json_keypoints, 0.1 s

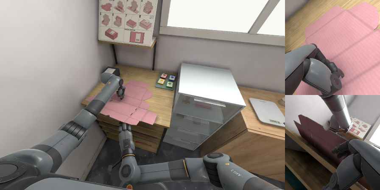R 380 156 765, 66 24 -71, 68 20 71, 96, tips 17 -13 122, 29 106 123, 6 106 125, -18 107 121. L 648 244 758, -28 -1 -96, -93 25 27, 0, tips 36 -44 85, 22 -33 117, 6 -44 75, -13 -40 67. Base. Camera 128 10 1376, 68 9 -73, 13 -99 0
{"right": {"points": [300.0, 127.1, 849.3, 340.5, 144.5, 723.5, 419.1, 168.0, 805.5], "thumb": [16.9, -12.8, 121.9], "index": [29.1, 106.3, 123.4], "middle": [5.6, 105.6, 124.5], "ring": [-18.0, 106.9, 121.1]}, "left": {"points": [681.9, 245.5, 873.5, 639.1, 246.9, 760.9, 657.7, 241.9, 755.6], "thumb": [35.5, -43.9, 84.8], "index": [22.4, -33.4, 117.5], "middle": [5.6, -43.5, 74.7], "ring": [-13.1, -40.3, 66.6]}, "base": [0.0, 0.0, 0.000]}

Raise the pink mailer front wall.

{"right": {"points": [315.1, 122.8, 886.6, 356.3, 140.1, 761.1, 434.5, 163.4, 843.5], "thumb": [16.8, -12.7, 121.9], "index": [29.1, 105.9, 123.5], "middle": [5.6, 108.1, 124.5], "ring": [-18.0, 106.8, 121.1]}, "left": {"points": [680.7, 246.7, 868.3, 637.5, 248.0, 755.9, 656.1, 243.1, 750.5], "thumb": [30.4, -38.8, 80.7], "index": [25.4, -64.4, 128.5], "middle": [5.6, -43.5, 74.6], "ring": [-13.0, -40.3, 66.5]}}
